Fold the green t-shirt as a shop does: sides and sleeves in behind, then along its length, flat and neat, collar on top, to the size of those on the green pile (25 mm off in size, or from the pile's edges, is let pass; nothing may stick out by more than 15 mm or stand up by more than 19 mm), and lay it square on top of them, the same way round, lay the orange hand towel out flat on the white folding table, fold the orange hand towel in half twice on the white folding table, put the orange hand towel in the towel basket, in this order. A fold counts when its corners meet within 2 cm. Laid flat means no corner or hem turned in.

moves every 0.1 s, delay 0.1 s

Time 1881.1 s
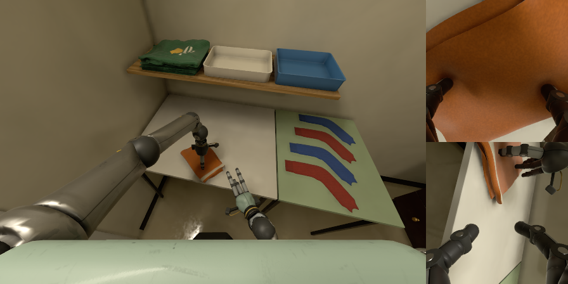C553 R525676315468547582483412544044t500468645i523603629m500530647r477602629e616615242 L484693367500600500503500400110t500565645i523398629m500438647r477398629e446593311 E500553

L498501499499522499500
L499500498500522500500t500499500
L499500498500523500500m500500501
L498501498500524500500
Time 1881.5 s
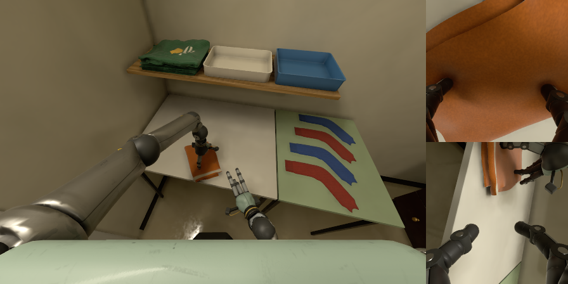C553 R525676315468547582483412544044t500468645i523603629m500530647r477602629e616615242 L484693367500600500468500405109t500565645i523398629m500438647r477398629e446592312 E500553

L498501499500524500500
L498500499500525500500m500501500
L499500499499525500500
L498501498499525500500
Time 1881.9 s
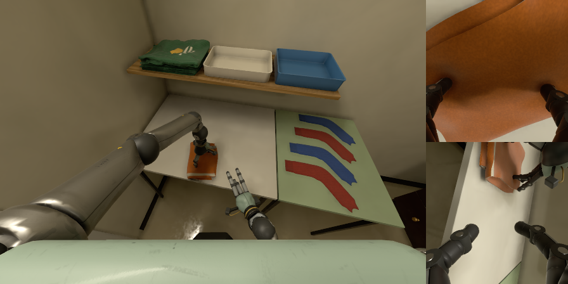C553 R525676315468547582483412544044t500468645i523603629m500530647r477602629e616615242 L484693368500600500440500420110t500564645i523398629m500437647r477398629e446591312 E500553

L499501498500525500500
L499500498500525500500
L498500498500525500500
L498501498499525500500
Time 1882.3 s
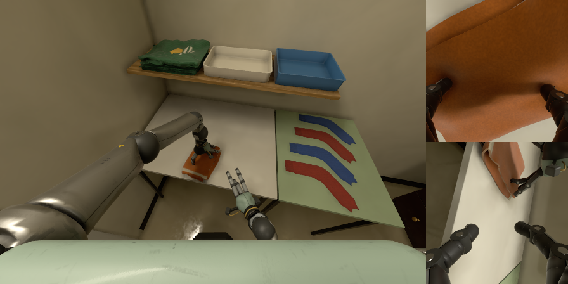C553 R525676315468547582483412544044t500468645i523603629m500530647r477602629e616615242 L484693368500600500416500446110t500564645i523398629m500437646r477398629e446590313 E500553

L498501499499524500500
L499500499500523500500
L499500498500523500500
L498501498500522500500
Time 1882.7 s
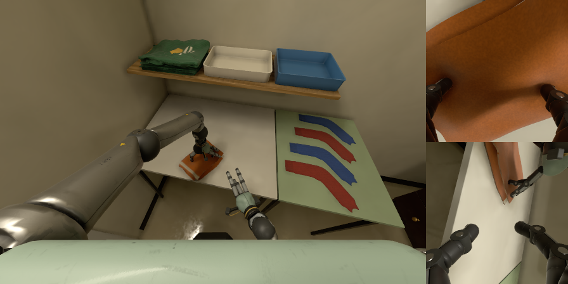C553 R525676315468547582483412544044t500468645i523603629m500530647r477602629e616615242 L484694368500600500402500483110t500564645i523398629m500437646r477398629e446588314 E500553

L498501497500521500500t500501500
L498500496500521500500m500502501
L498501494500520500500
L498501493500518500500
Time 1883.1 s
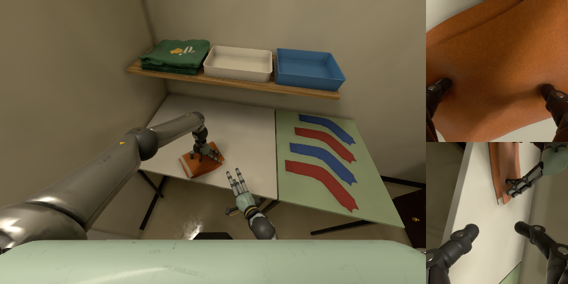C553 R525676315468547582483412544044t500468645i523603629m500530647r477602629e616615242 L484693367500600500400500510110t500565645i523398629m500437646r477398629e445587314 E500553

L498501493499517500500
L498501492499517500500
L497500491500516500500t500499500m500501500
L497501490500515500500
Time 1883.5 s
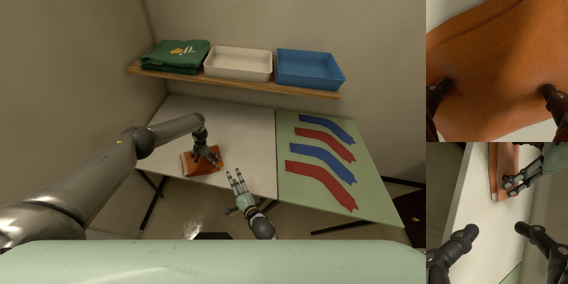C553 R525676315468547582483412544044t500468645i523603629m500530647r477602629e616615242 L484694365500600499406500535110t500565645i523398629m500438647r477398629e443587315 E500553

L498501489500513500500
L498501489500512500500
L498501489500512500500m500499500
L497501488500512500500
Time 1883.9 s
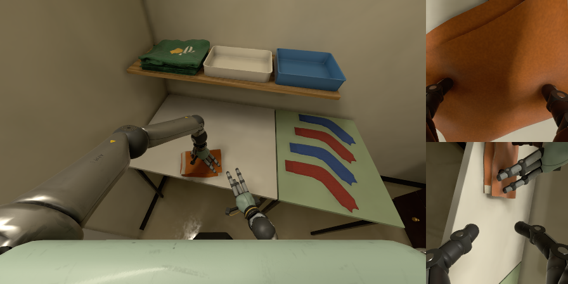C553 R525676315468547582483412544044t500468645i523603629m500530647r477602629e616615242 L483694361500600500415500552110t500565645i523398629m500438647r477398629e438586315 E500553

L497501487500511500500t500498501
L497501488500509500500
L498501488499509500500
L498501488499509500500
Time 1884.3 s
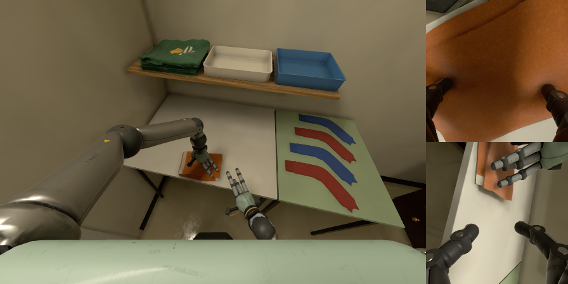C553 R525676315468547582483412544044t500468645i523603629m500530647r477602629e616615242 L483693356500600500425500566110t500565645i523398629m500437647r477398629e433585315 E500553

L497501488500507500500
L497501488500505500500m500499500
L498501489
L498502490t500498501
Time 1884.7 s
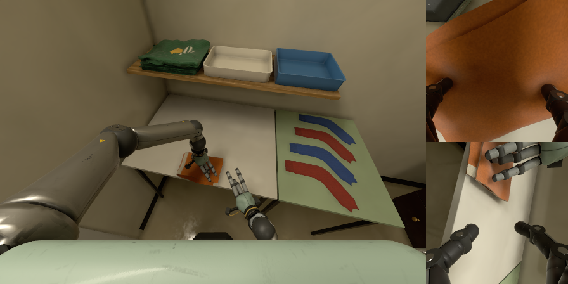C553 R525676315468547582483412544044t500468645i523603629m500530647r477602629e616615242 L482693352500600500431500573110t500565645i523398629m500437647r477398629e429585315 E500553

L498501491
L498501491t500497500
L498502492
L498502493
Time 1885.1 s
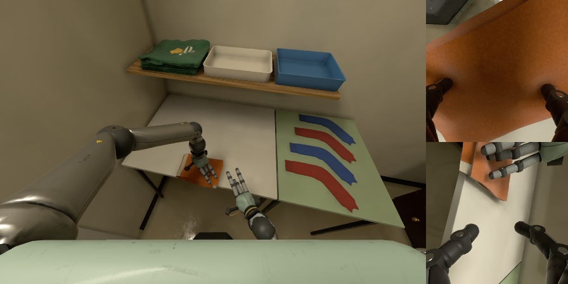C553 R525676315468547582483412544044t500468645i523603629m500530647r477602629e616615242 L482693349500600500431500573110t500565645i523398629m500437647r477398629e427586314 E500553

L498501495
L498501496
hold
L499501497t500499501
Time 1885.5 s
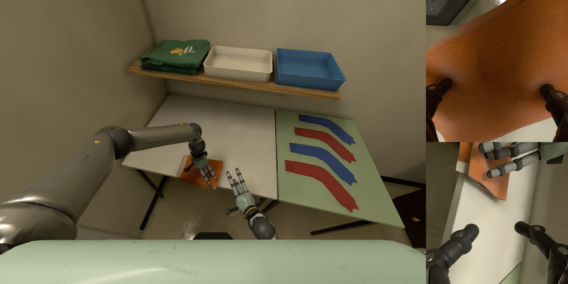C553 R525676315468547582483412544044t500468645i523603629m500530647r477602629e616615242 L482693348500600500431500573109t500564645i523398629m500437647r477398629e427586314 E500553

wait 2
Lt500499500
L498501497
L498501496500499500500
L498501495500498501500
L498501494500498501500t500500501
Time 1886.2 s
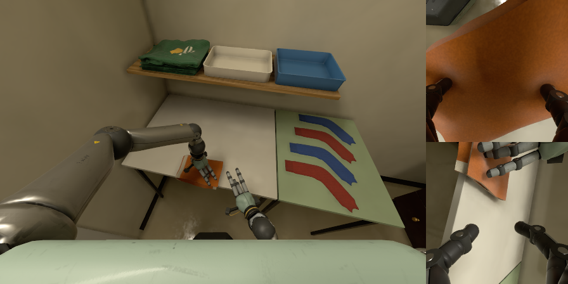C553 R525676315468547582483412544044t500468645i523603629m500530647r477602629e616615242 L481693347500600500430500572110t500564645i523398629m500437647r477398629e426586314 E500553

L499501495500498500500t500500501
L498502496500498500500
Lt500499500
L499501497
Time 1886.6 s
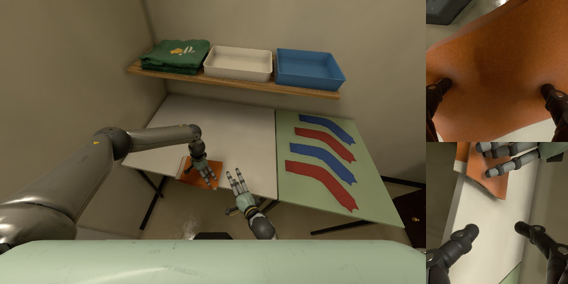C553 R525676315468547582483412544044t500468645i523603629m500530647r477602629e616615242 L481694346500600500428500570110t500565645i523398629m500437647r477398629e425586314 E500553

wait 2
Lt500499500
Lm500501500
R499500499 L499492499499499499500t500496500m500504500
R497502498 L498480499498497498500t500492500m500508500
R496503497 L497477500498495497500t500489500m500510500
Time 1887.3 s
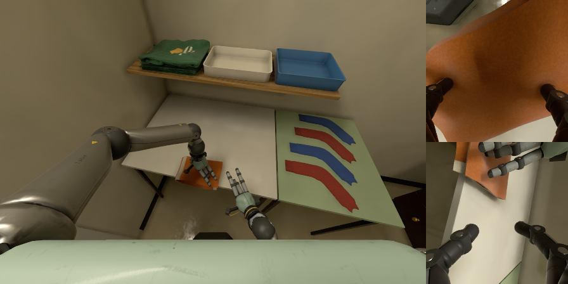C553 R524676315468547582483412544044t500468645i523603629m500530647r477602629e615616242 L481690346501600498427502568104t500562645i523398629m500440647r477398629e423585314 E500553

R496503497 L496481500498494497500t500490500m500511500
R496503497 L496486500498492497500t500493500m500511500
R497504497500501501500 L496490500498491496500t500494500m500512500
R497504498 L495492499498490495500t500494500m500512500
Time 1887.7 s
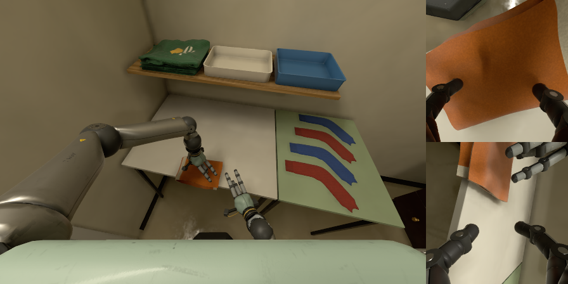C553 R523678314468547582483412544044t500468645i523603629m500530647r477602629e614617241 L480683346506600496420508560082t500553645i523398629m500453646r477398629e418583313 E500553

R496503498 L494492499498490495500t500493500m500512500
R495503498 L493493498498490496500t500492500m500512500
R495504498 L492494498498489495500t500491500m500505500
R495504498501500500500 L491495498497489495500t500491500m500505500
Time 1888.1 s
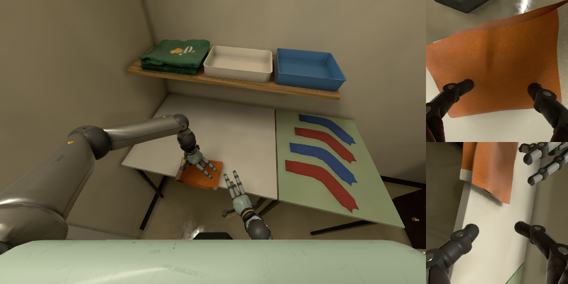C553 R522679313468547583484412544044t500468645i523603629m500530647r477602629e613618241 L478681346513599495413514548064t500547645i523398629m500465647r477398629e413583311 E500553

R495504498 L491495497497489495500t500491500m500504500
R495504498 L491496497497488495500t500491500
R495504498 L491497497498488495500t500498500m500503500
R495504498 L491498497498488494500t500485497i500503503m500524493r500502502
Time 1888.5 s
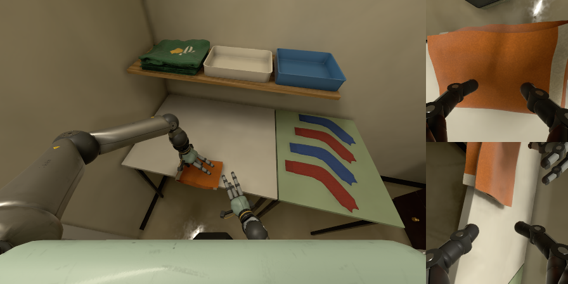C553 R520682313468546583484411543044t500468645i523603629m500530647r477602629e610621240 L474679345523597494407523529050t500537645i523398629m500470647r477398629e403584306 E500553

R495504499 L491499497498488493500t500498500i500499500m500501500r500499500
R494504499 L490500496499488492500t500496500
R494505499501501500500 L490500496501488492500
R494505498 L490500495501488491500m500494501
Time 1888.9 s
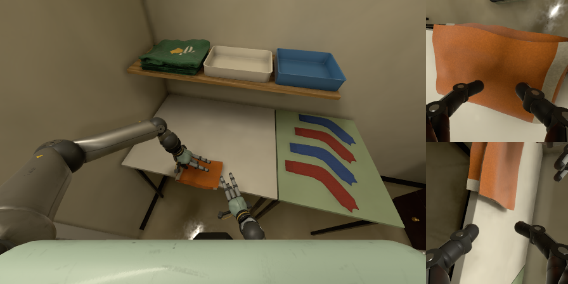C553 R518684313469546583484411543044t500468645i523603629m500530647r477602629e608622240 L470679344533594496407533514041t500532645i523398630m500474646r477397629e396586301 E500553

R494504498 L490500494501488491500
R495504499 L490500494501487491500
R495505499 L490500494501487491500
R495505499 L489500494502488491500
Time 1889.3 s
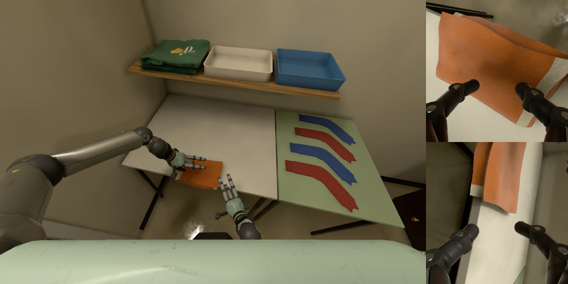C553 R515686313469545584484411543044t500468645i523603629m500530647r477602629e605624240 L466679342545589505411545497044t500532645i523399630m500471647r477397629e385588291 E500553

R495505498 L489500494502488491500
R495504498 L490500493501488491500
R495505498500501500500 L490500493501487491500e483498477
R495505499 L490500493501488491500
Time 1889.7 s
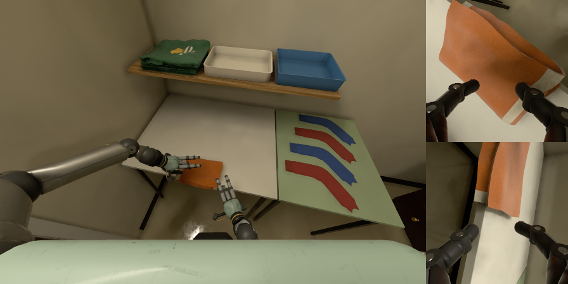C553 R513689312470545584485411543044t500468645i523603629m500530647r477602629e601626239 L461679340555582517421558480044t500532645i523399631m500470647r477397629e375589277 E500553

R495505499 L489500492502488492500
R495505498 L490500492502488492500
R495504498 L490500492503488492500
R496504498 L490501492504489492500
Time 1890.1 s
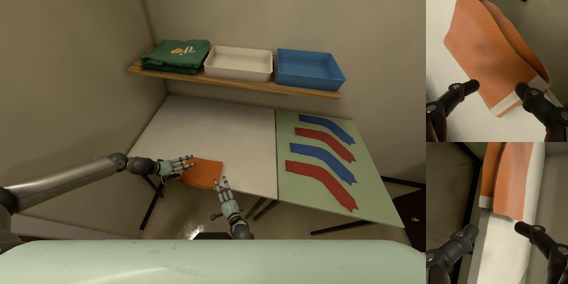C553 R511691312470545584485411543044t500468645i523603629m500530647r477602629e599628239 L457679338560575528432566469044t500532645i523399631m500470647r477397629e370588269 E500553

R496504499 L490502491505489492500
R496504499 L490503490505490493500
R496504499 L490505490505490493500
R496504499 L490506490506490493500
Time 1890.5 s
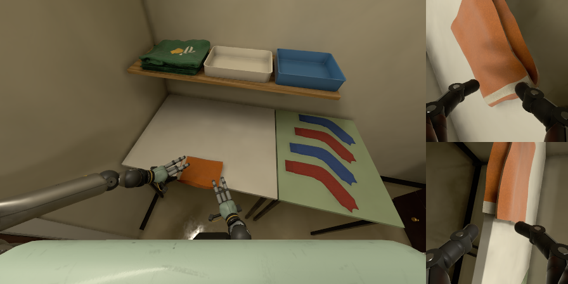C553 R508693312470545584485411543044t500468645i523603629m500530647r477602629e596629239 L452680334562565544447576463044t500532645i523399631m500470647r477397629e365588257 E500553

R496504499500501500500 L491506490506491494500
R497504499 L492507490505491494500
R497504498e495502503 L493508490504491494500
R496503499 L494509490504491495500
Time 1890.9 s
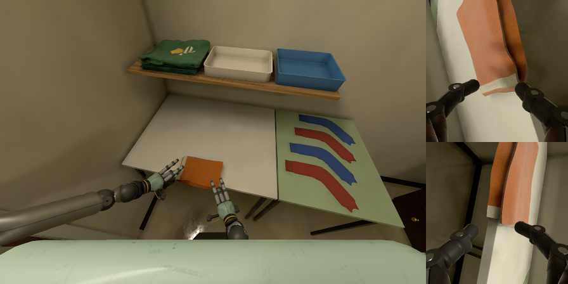C553 R507695312471546584485411543044t500468645i523603629m500530647r477602629e594630239 L449683331561556555458583463044t500532645i523399631m500470647r477397629e365590252 E500553

R497503499 L495509490505492495500
R497503499 L496513490504494496500
R497503499 L497518491503496497500
R497503499 L497523492503498498500
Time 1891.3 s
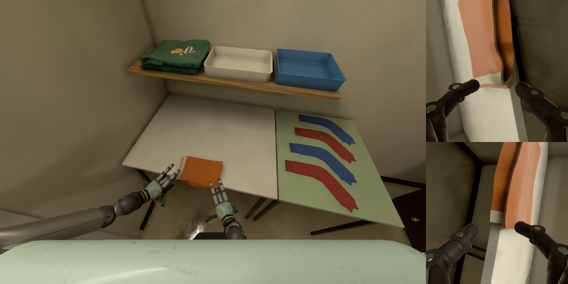C553 R505696312471545584485411543044t500468645i523603629m500530647r477602629e591631240 L446689327559548565468588464044t500532645i523399631m500470647r477397629e367596247 E500553

R497504499 L498527492503498498500
L499520493
R500500499 L500508496
hold
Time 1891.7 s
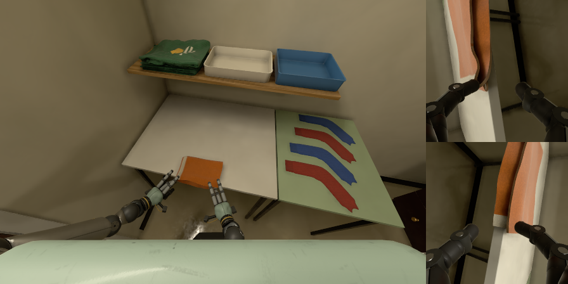C553 R504698312471546584485411543044t500468645i523603629m500530647r477602629e590632239 L445698325558545567470589466044t500532645i523399631m500470647r477397629e371602245 E500553

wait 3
L501499500
R502500499 L502499500
L502499500
hold
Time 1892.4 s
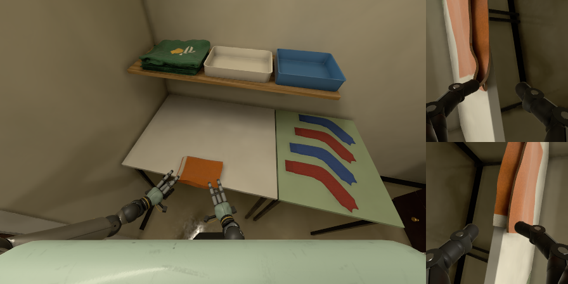C553 R504698312471546584485411543044t500468645i523603629m500530647r477602629e590632239 L445698325558546567470589465044t500532645i523399631m500470647r477397629e371602245 E500553

hold
R499501503 L504500502
R498503506 L507500505
R497504508 L508500507
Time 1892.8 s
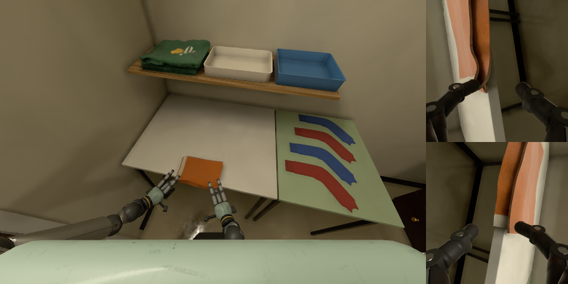C553 R503699313471546584485411543044t500468645i523603629m500530647r477602629e589632240 L446698326558546567470589465044t500532645i523399631m500470647r477397629e372603246 E500553

R497503509 L508499508
R497502510 L509499508
R498501511 L509499509
R498499511 L509499510
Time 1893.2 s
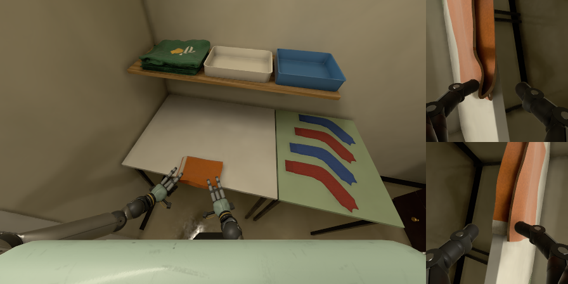C553 R502700318471545584485411543044t500468645i523603629m500530647r477602629e587633242 L450698330558546567470589465044t500532645i523399631m500470647r477397629e374605248 E500553

R499499511 L508499510
R499499511 L508499509
R499499511 L508499509
R499499510 L507498508e504502508
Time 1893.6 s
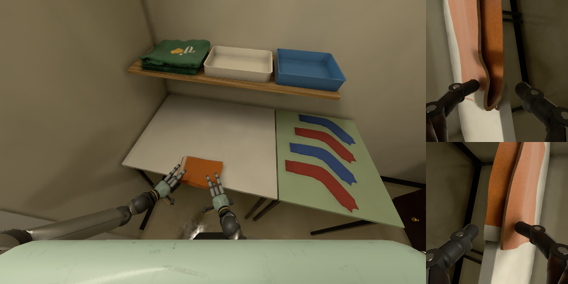C553 R501700323471546584485411543044t500468645i523603629m500530647r477602629e586633245 L453698334558546567470589465044t500532645i523399631m500470647r477397629e376607250 E500553

R500499509 L505498507e503501508
R501498505 L503499504
hold
hold
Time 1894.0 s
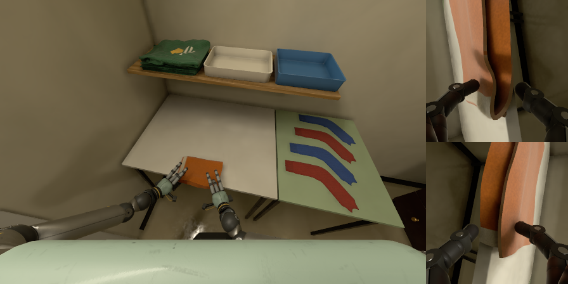C553 R501700325471546584485411543044t500468645i523603629m500530647r477602629e586633246 L454698337558546567470589465044t500532645i523399631m500470647r477397629e377607252 E500553

hold
L501499499
Rt500503500m500498500 L501499499t500498500m500502500
Rt500506500m500495500 L501498498t500495500m500505500
R500499498
R500498497t500506500m500495500 L500498498t500495500m500505500
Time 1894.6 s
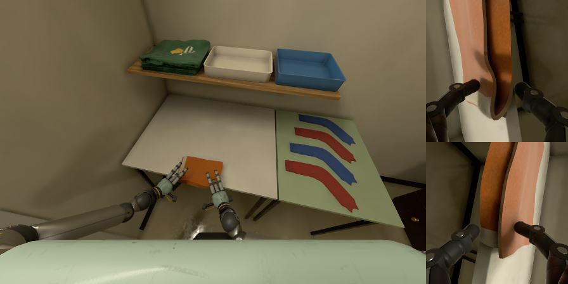C553 R501700325471546584485411543041t500470645i523603629m500528647r477602629e586633246 L454698336558546567470589465041t500531645i523399631m500472647r477397629e377607252 E500553

R501497497t500506500m500495500 L500498498t500495500m500505500
R501497498t500506500m500495500 L500497498t500495500m500505500
R501498498t500506500m500495500 L500497498t500495500m500505500
R501498498t500506500m500495500 Lt500495500m500505500
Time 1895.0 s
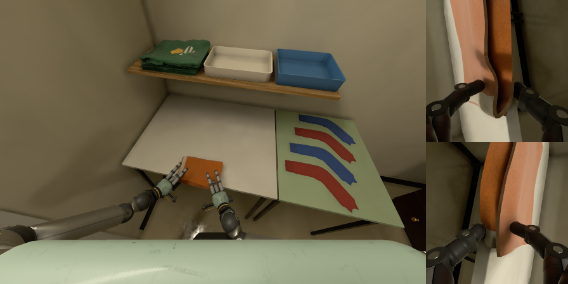C553 R501699325471546584485411543027t500477645i523603629m500522647r477602629e586633245 L454697336558546567470589465028t500524645i523399631m500478647r477397629e376606252 E500553

R501498498t500506500m500495500 L499498498t500495500m500505500
R501497498t500506500m500494500e501500503 Lt500495500m500505500
R501497498t500506500m500494500 L500498498t500495500m500505500
R501497498t500506500m500494500 L500498498t500495500m500505500
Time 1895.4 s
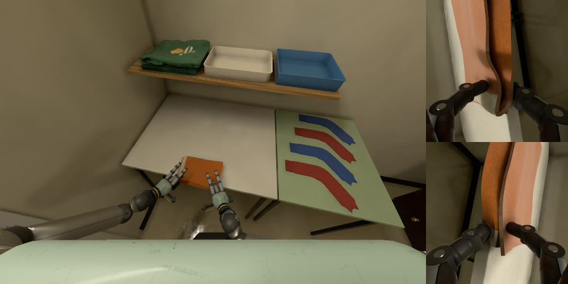C553 R501698324471546584485411543016t500483645i523603629m500517647r477602629e587632246 L454696335558546567470589465018t500519645i523399631m500483647r477397629e375606251 E500553

R501498498t500506500m500494500 L500497498t500495500m500505500
R501498498t500506499m500493499 Lt500495500m500506500
R501498498t500507499m500493499 L501498498t500495500m500506499
R501498498t500507499m500492499 Lt500495500m500507499
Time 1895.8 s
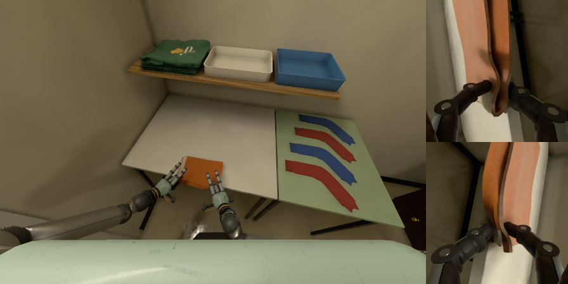C553 R501697324471546584485411543007t500488646i523603629m500513648r477602629e587632246 L453696335558546567470589465009t500514645i523399631m500487648r477397629e375605251 E500553

Rt500505499m500497499 L500498499t500495500m500507499
Rt500514493i500497502m500477489r500499501 Lt500494500m500507499
Rt500527485i500494505m500460475r500496503 Lt500493499m500504498
Rt500535477i500494505m500450461r500493506 Lt500492497i500499499m500513495r500501501
